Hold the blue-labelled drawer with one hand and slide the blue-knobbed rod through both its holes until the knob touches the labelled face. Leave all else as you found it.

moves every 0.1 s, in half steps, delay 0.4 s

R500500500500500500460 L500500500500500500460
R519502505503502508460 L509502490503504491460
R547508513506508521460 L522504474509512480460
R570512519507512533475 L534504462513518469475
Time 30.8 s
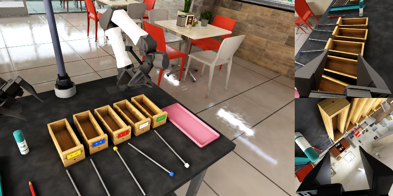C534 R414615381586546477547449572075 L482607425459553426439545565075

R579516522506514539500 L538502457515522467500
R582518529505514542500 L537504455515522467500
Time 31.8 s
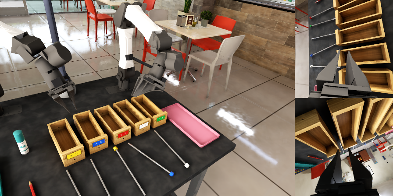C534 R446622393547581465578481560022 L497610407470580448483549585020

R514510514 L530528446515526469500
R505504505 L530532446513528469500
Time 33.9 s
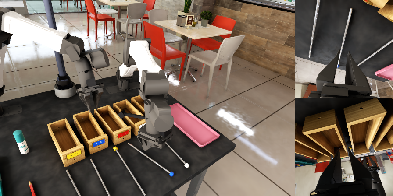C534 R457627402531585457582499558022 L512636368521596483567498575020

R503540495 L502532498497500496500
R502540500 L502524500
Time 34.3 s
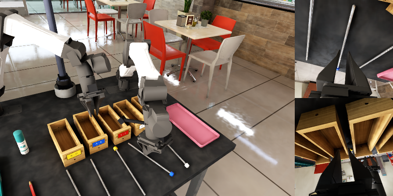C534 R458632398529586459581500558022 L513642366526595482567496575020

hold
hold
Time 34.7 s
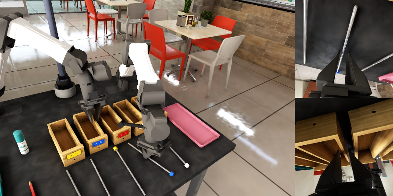C534 R458639397529586459581500558022 L513645366527594481567496575020

hold
hold
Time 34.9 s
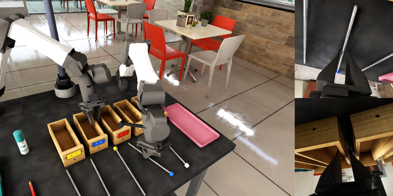C534 R458640397529586459581500558022 L513645366527594481567496575020

L502512502
hold
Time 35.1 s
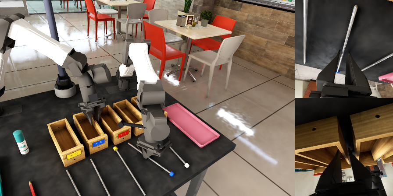C534 R458640398530586459581500558022 L513645366527594481567496575019

hold
R502470502 L504482501499500494500
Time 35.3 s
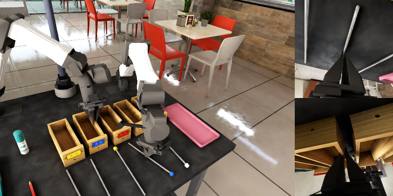C534 R458640398530586458581500558006 L513645366527594480567497574003

R502436502500498500500 L506452501496500490500
R502410500498494500500 L506426499492500487500
R501404496494488501500 L503416495488500486500
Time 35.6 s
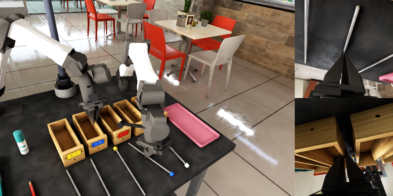C534 R458640398530586458581500558006 L513645366527594480567497574003

R499420492488478502500 L501416496488498486500
R498442488484470503500 L500418502488496486500
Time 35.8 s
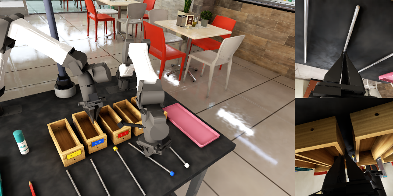C534 R458635398529586459581500559006 L513642366529593480567495575003

R497464484480464503500 L500422514484488490500
R499476482480462503500 L499432529479478495500
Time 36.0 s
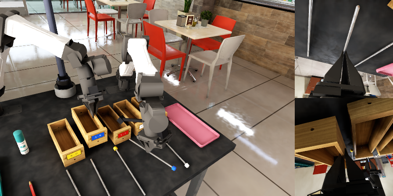C534 R458626398530586459579501561006 L513634366533591476566495575003

R499484482480462501500 L499452541478470502500
R499488484480462501500 L500472547476466504500
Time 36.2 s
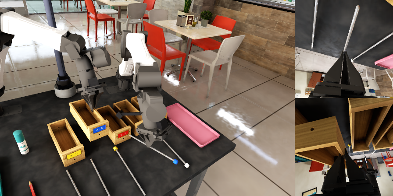C534 R458621397533585459573505568006 L513626366537589473565495576003

R502490486480464501500 L500486547477466508500
R502490486480462501500 L504492548477464508500
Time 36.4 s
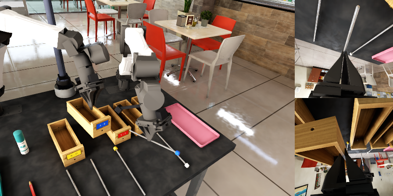C534 R457619396536583459564510576006 L513620368541587471561499580003

R502490486480462501500 L504494548477464510500
R502490486480462501500 L500496551477464510500
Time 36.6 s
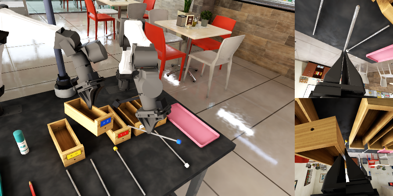C534 R457618395541582459554515583006 L513617373543585469552505586003

R504488485480464501500 L500494551477462510500
R504488485480462501500 L498492549477462510500
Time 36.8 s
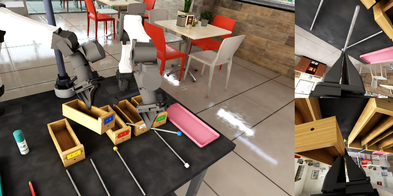C534 R457618394545580460543521588006 L513616378544584468541513590003

R502488486480462501500 L500492547477464510500
R500488486480462499500 L500492549477464510500
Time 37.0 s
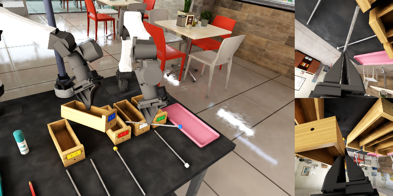C534 R456618393548578461532526591006 L513616382545583468530520593003

R502488488482464499500 L504494550477462510500
R504488487482464499500 L504494550477462510500
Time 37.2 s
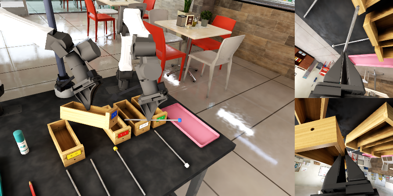C534 R456617392552577463520532593006 L513616387546583467518527595003

R504486485480462499500 L504496548477464510500
R504486485480462499500 L502498548477464510500
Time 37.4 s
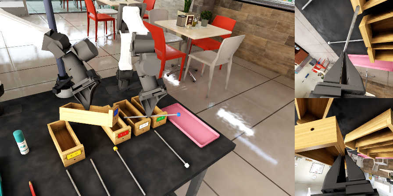C534 R455617391555576465508537593006 L513615392547582467506534594003

R504488485480462499500 L502498548479464509500
R504488485482464499500 L501498544481466507500
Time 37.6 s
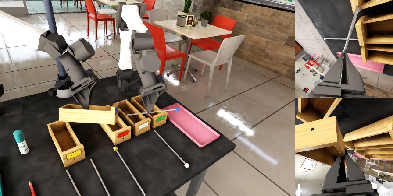C534 R455617390558575468496541591006 L513615397548581467493541591003

R504488485482464499500 L501496530487478504500
R506486487482466499500 L500498514492490501500
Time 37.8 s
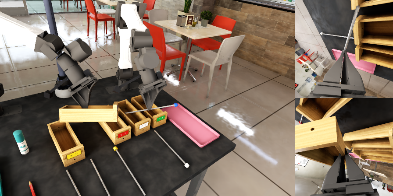C534 R454616389561574472484547587006 L513615402549581467481546587003

R507488491486476498500 L502498502
L502498500498498500500
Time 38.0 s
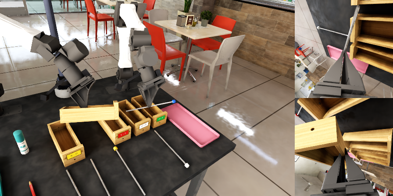C534 R454616388563573475473551582006 L513614406551580468470551581003

R509490494497496494500 L502498498
hold
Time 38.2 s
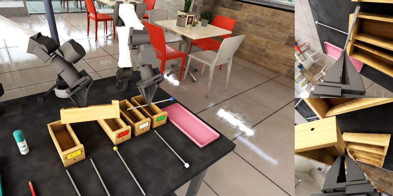C534 R454616387565573479463554576006 L513614408551580468467552578003

R510488496
L499498496498500500500
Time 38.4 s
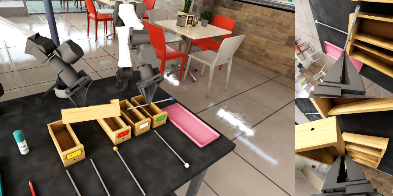C534 R453616387565573480459556572006 L513614408551580468466553578003

L490500487497502505500
L478502477493506509500
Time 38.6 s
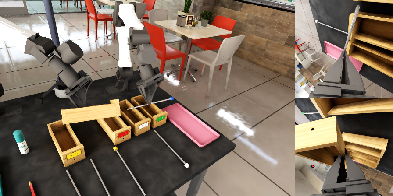C534 R453616386565573481459555572006 L513614408551580468466552578003

L471504474494506511500
L472502476493506509500
L483500483495504505500
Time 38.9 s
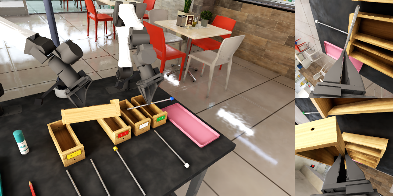C534 R453616387565573481459555572006 L512615408551580468466552578003

L492498491496502503500
hold
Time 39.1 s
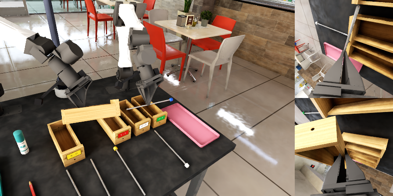C534 R453616387565573481459555572006 L510615406547581466466553578003

hold
L499498494
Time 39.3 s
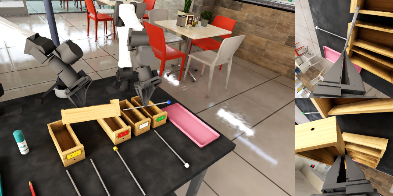C534 R453616387565573481459555572006 L507615404544582464466553578003

L499498492
L494496491
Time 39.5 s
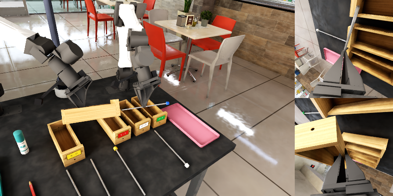C534 R453616387565573481459555572006 L507615404543582463466553578003

L493496493
L491498493500500498500
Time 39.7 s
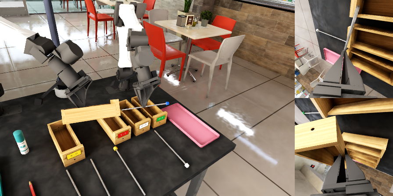C534 R453616387565573481459555572006 L507615403543582463466553578003

L490498491
L489498492
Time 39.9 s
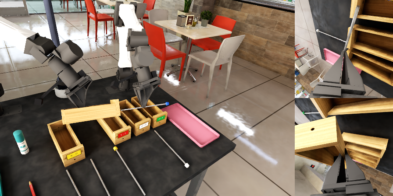C534 R453616387565573481459555572006 L506615403543582463466553578003

L489498494
L491498495
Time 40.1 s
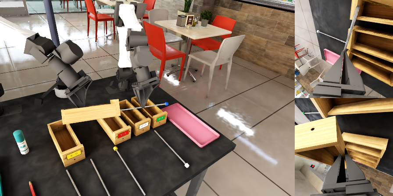C534 R453616387565573481459555572006 L506615402543582463466553578003

L489498494
L487498492
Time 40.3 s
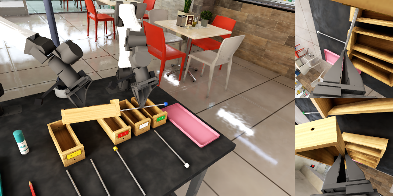C534 R453616387565573481459555572006 L504615401544582463467553578003

L485498492
hold
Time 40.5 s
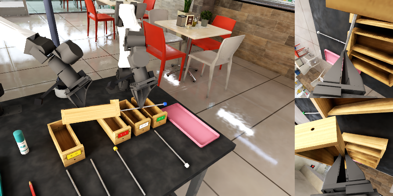C534 R453616386565573481459555572006 L504615401544582463467553578003

hold
hold
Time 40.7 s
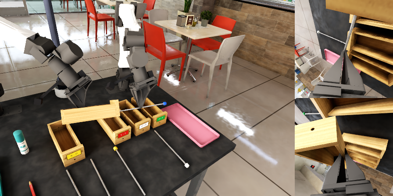C534 R453616386565574480459555572006 L503615401545581464466553578003

L491500497
L492500499
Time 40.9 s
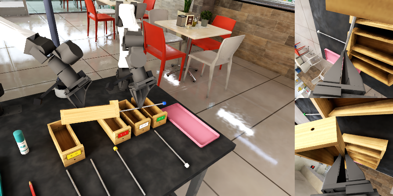C534 R453616386564574480459555572006 L503615401546581464466553578003

L490500502
hold
L489500498
hold
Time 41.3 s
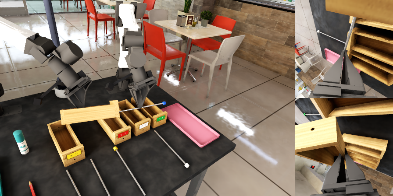C534 R453616386564574480459555572006 L503615401546581464466553578003

L489498496
L489498496
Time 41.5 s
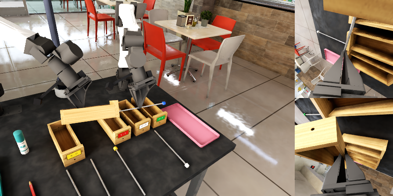C534 R453616386564574480459555572006 L503615401545581464466553578003

L489500496
hold
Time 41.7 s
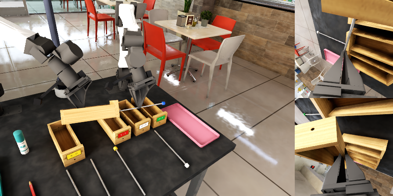C534 R453616386565574481459555572006 L502615401545582464467553578003

hold
hold
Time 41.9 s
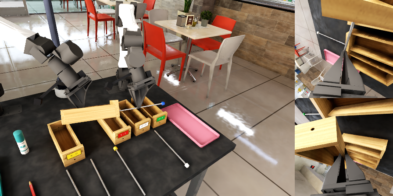C534 R453616386565574481459555572006 L501615401545582464467553578003

L487498492498502502500
L476498488
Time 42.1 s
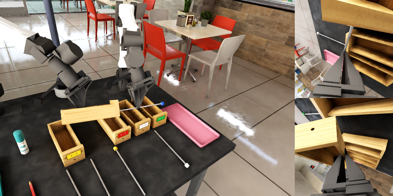C534 R453616387565574481459555572006 L501615401545582463467553578003

L469498485498502502500
L469498483498502502500
L471498484
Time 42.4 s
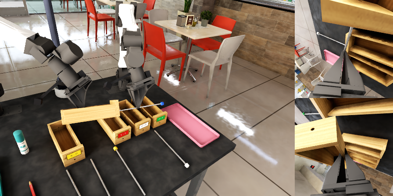C534 R453616387565574481459555572006 L500615401544582463467553578003

L473498486498502502527
L482498491
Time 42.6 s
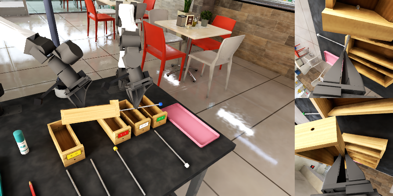C534 R453616387565574481458555572006 L498615399544582463467554578003

L491500495500500500500
hold
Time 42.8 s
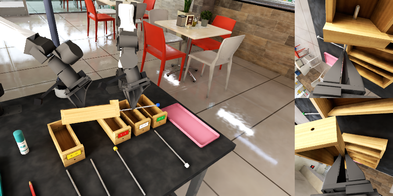C534 R453616387565574481459555572006 L495615398543582462467553578003

hold
hold
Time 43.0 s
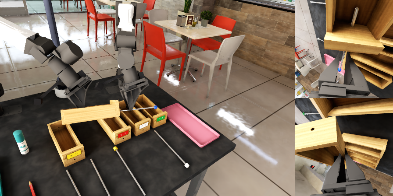C534 R453616387565574481458555572006 L493615397542582461467554578030

L524502508495504507520
L545504517492510513500
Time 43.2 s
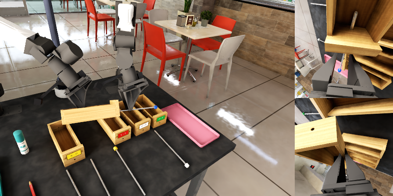C534 R453616387565574481458555572006 L492615397542582461467554578030

L550506520487518522500
L544506519482520527500
L542506519481522532500
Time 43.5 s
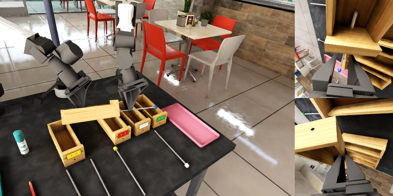C534 R453616387565574481458555572006 L493615397542582461467554578030

L540506520481524532500
L542506521481524532500
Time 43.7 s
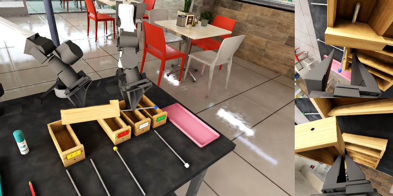C534 R453616387565574481458555572006 L498615398536583457467554577050

L542506521481522532500
L540506522481522532500
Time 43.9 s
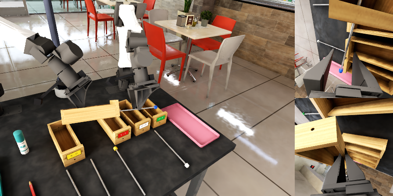C534 R453616387565574481458555572006 L502616400525583450467556576050

L538504520481522532500
L539504518481522532500
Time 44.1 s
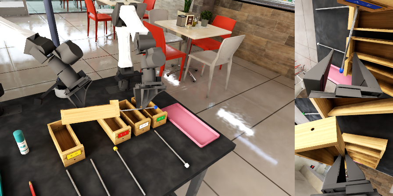C534 R453616387565574481458555572006 L506616402512582444467557575050

L541504518481522532500
L539506518483522529500
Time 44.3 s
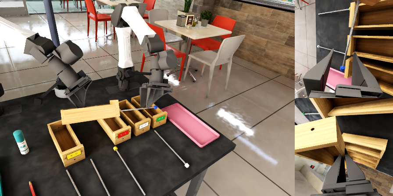C534 R453616387565574481458555572006 L509617404500579438467558574050

L535504518484520527500
L524502512489512518500
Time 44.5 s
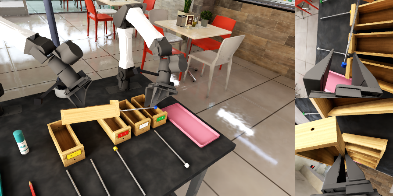C534 R453616387565574481458555572006 L513618406487574434466560573050

hold
L502500502498502502500
